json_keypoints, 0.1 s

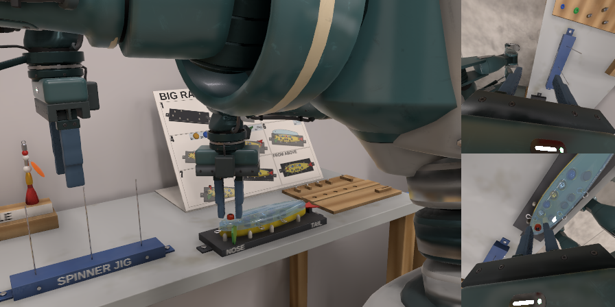R 382 37 62, 0 -1 -100, -64 -77 1, 21. L 323 316 202, 0 0 -100, 100 0 0, 63. Base. Camera -233 405 341, 83 -50 -23, -52 -85 -3
{"right": {"points": [382.4, 37.6, 182.5, 395.5, 52.5, 62.3, 368.9, 20.7, 62.6]}, "left": {"points": [322.2, 316.9, 321.9, 364.2, 316.4, 202.1, 281.0, 316.5, 201.8]}, "base": [0.0, 0.0, 0.000]}

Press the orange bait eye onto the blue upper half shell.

{"right": {"points": [380.8, 32.8, 208.0, 393.7, 47.6, 87.8, 367.2, 15.9, 88.2]}, "left": {"points": [322.1, 316.8, 322.0, 364.1, 316.3, 202.2, 280.9, 316.4, 201.9]}, "base": [-0.1, 0.0, 0.000]}
